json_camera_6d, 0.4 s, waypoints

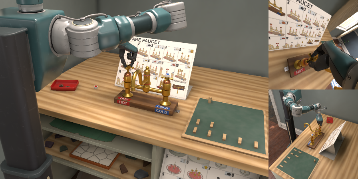R -28 -122 1254, -1 90 44, 92 -16 35, 7, tips 16 31 124, 16 61 125, 6 45 63, -10 43 56, -22 42 51. Base. Camera 1512, 2 -89 -45
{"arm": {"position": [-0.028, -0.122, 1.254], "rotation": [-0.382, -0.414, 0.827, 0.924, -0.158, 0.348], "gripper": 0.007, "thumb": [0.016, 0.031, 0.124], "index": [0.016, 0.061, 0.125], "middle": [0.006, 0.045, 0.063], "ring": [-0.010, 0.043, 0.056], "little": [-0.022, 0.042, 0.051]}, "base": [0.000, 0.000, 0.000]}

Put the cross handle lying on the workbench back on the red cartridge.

{"arm": {"position": [-0.030, -0.119, 1.256], "rotation": [-0.381, -0.414, 0.827, 0.924, -0.158, 0.348], "gripper": 0.000, "thumb": [0.016, 0.042, 0.121], "index": [0.018, 0.050, 0.122], "middle": [0.006, 0.045, 0.063], "ring": [-0.010, 0.043, 0.057], "little": [-0.022, 0.042, 0.051]}, "base": [0.000, 0.000, 0.000]}
